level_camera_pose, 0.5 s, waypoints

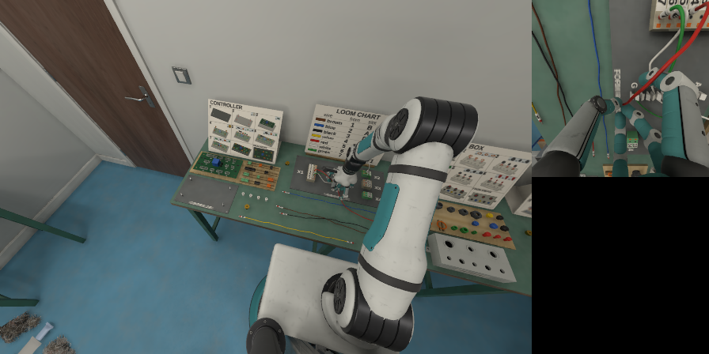R 358 825 483, 0 100 0, 94 0 35, 8, tips 0 -9 147, 53 -17 146, 5 7 147, -11 15 146, -53 -17 147. Base. Camera 1760, 0 83 55, 100 0 0
R590706371500600500594500535008t500500500i500500500m500500500r500500500l500500500 B500500500

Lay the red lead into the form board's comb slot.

R600704383500600499566501575007t500501500m499499500
